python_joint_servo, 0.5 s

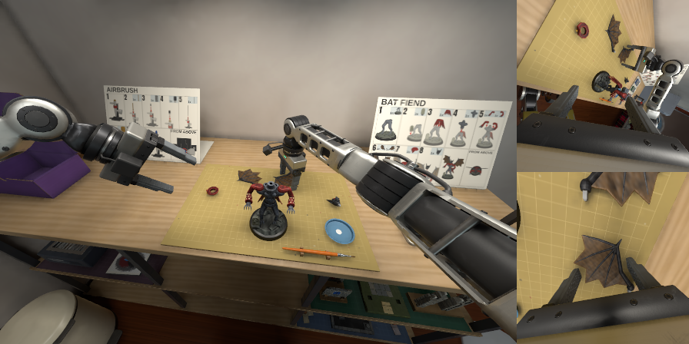R joints 72 5 -62 37 59 -90 -82, 599 -110 19, 0 1 -100, 95 33 0, 82. L joints 79 74 -73 118 112 -58 -122, 419 181 197, 23 -66 -71, 24 -67 70, 85. Torso joints 391. Base. Head 0 40. Camera 125 0 453, 76 0 -64, 0 -100 0
right.servo_j([1.250, 0.083, -1.089, 0.640, 1.030, -1.564, -1.425])
right.gripper.move(0.082)
left.servo_j([1.381, 1.286, -1.277, 2.061, 1.961, -1.007, -2.124])
left.gripper.move(0.085)
torso.move(0.391)
base.move(0.000, 0.000, 0.000)
head.move(0.001, 0.701)

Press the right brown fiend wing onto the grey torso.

right.servo_j([1.250, 0.080, -1.090, 0.636, 1.029, -1.564, -1.425])
right.gripper.move(0.056)
